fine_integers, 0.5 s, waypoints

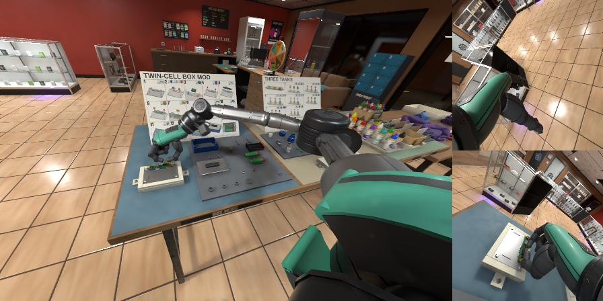R 543 -173 47, 1 21 -98, 35 92 20, 0, tips 18 35 106, 19 56 108, 6 44 64, -10 43 57, -22 41 52. L 477 359 298, 0 0 -100, -85 -53 0, 96, tips 15 12 123, 21 -106 124, 4 -106 125, -13 -107 122, -28 -104 102. Base. Head -40 30. Camera 131 -59 397, 58 -56 -59, -64 -76 9
54283,-17264,4694,-5485,-30509,-3327,38,1769,3486,10608,1885,5627,10798,633,4421,6381,-1007,4304,5656,-2167,4131,5151,47687,35939,29775,-27474,15216,-29,9600,1509,1198,12309,2108,-10566,12424,399,-10620,12530,-1252,-10689,12155,-2812,-10440,10220,0,0,0,-7038,5224

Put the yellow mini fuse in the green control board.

54289,-17228,4201,-5485,-30513,-3323,0,1787,3839,10447,1951,5240,10589,634,4378,6408,-1018,4330,5636,-2118,4088,5184,47699,35944,29763,-27476,15217,-26,9600,1509,1198,12309,2108,-10566,12424,399,-10620,12530,-1252,-10689,12155,-2812,-10440,10220,3,-2,0,-7033,5225
